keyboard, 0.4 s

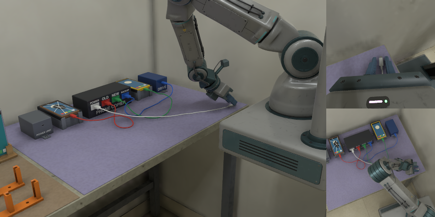R 255 511 1290, 64 69 35, 48 1 -88, 24. Camera 537, -1 38 92, 100 2 0

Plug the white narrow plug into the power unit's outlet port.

> f9
